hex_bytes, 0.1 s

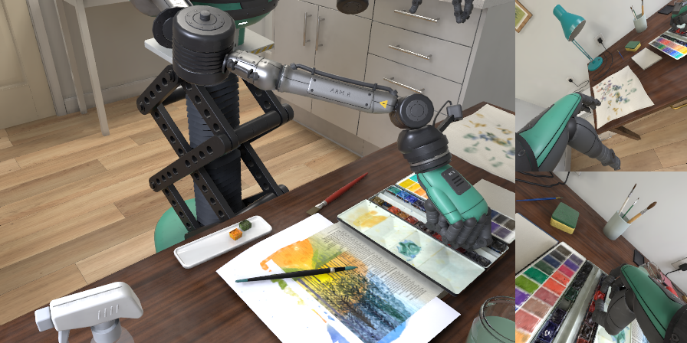R 304 486 538, 1 100 0, 64 -1 -77, 5, tips 18 32 107, 18 60 108, 6 44 66, -10 41 59, -22 41 53. L 420 271 1098, 0 100 0, -72 0 69, 96, tips 15 12 123, 21 -106 124, 4 -106 125, -13 -107 122, -28 -104 102. Base. Camera 1270, 0 55 84, 100 0 0

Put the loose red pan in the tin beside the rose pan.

800800800800800800FC08017F380D7FD811805800800800800800800800800800800800800800800800000800800800800800800800800800800800800800800800800800800
